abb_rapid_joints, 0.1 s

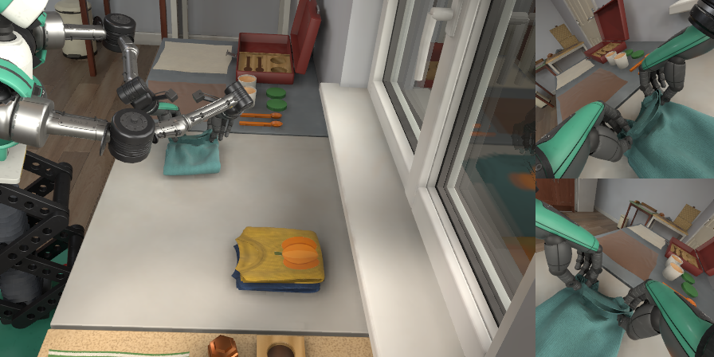R joints 87 13 -75 51 108 -76 -52, 580 23 41, -22 1 -98, 4 100 0, 1, tips 17 43 122, 21 60 125, 4 59 125, -12 56 122, -28 57 109. L joints 92 25 -95 115 47 -110 148, 476 44 41, 21 -14 -97, -55 -84 0, 4, tips 16 -41 122, 20 -60 125, 4 -60 125, -13 -57 122, -27 -58 109. Torso joints 177. Base. Camera 364 -1305 870, 23 78 -58, 97 -24 6
T_ROB_R: MoveAbsJ [87.0,12.6,-74.7,51.1,107.8,-75.7,-51.6], vmax, fine, tool0;
T_ROB_R: g_MoveTo 1.4;
T_ROB_R: Set_thumb [16.8,43.2,121.6];
T_ROB_R: Set_index [21.4,60.0,124.6];
T_ROB_R: Set_middle [4.3,59.2,124.8];
T_ROB_R: Set_ring [-12.3,56.0,121.6];
T_ROB_R: Set_little [-27.8,57.3,109.4];
T_ROB_L: MoveAbsJ [92.4,25.1,-95.1,115.2,46.6,-109.8,148.1], vmax, fine, tool0;
T_ROB_L: g_MoveTo 3.8;
T_ROB_L: Set_thumb [15.7,-41.1,122.4];
T_ROB_L: Set_index [20.5,-60.0,124.5];
T_ROB_L: Set_middle [3.5,-59.8,124.5];
T_ROB_L: Set_ring [-12.8,-56.6,122.0];
T_ROB_L: Set_little [-27.4,-58.4,109.2];
Set_torso [176.9];
Set_base [0.0,0.0,0.0];

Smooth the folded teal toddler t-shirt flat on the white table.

T_ROB_R: MoveAbsJ [88.3,15.2,-75.8,54.1,110.8,-75.0,-51.4], vmax, fine, tool0;
T_ROB_R: g_MoveTo 0.0;
T_ROB_R: Set_thumb [16.5,53.4,117.5];
T_ROB_R: Set_index [20.8,51.2,121.5];
T_ROB_R: Set_middle [3.8,55.8,122.8];
T_ROB_R: Set_ring [-12.3,55.1,121.6];
T_ROB_R: Set_little [-27.7,57.3,109.4];
T_ROB_L: MoveAbsJ [94.8,23.2,-95.3,114.7,48.9,-111.8,148.4], vmax, fine, tool0;
T_ROB_L: g_MoveTo 0.0;
T_ROB_L: Set_thumb [15.5,-43.6,121.7];
T_ROB_L: Set_index [20.3,-57.1,123.6];
T_ROB_L: Set_middle [3.7,-58.4,123.8];
T_ROB_L: Set_ring [-12.8,-57.1,122.0];
T_ROB_L: Set_little [-27.0,-58.1,109.2];
Set_base [0.0,0.1,0.0];
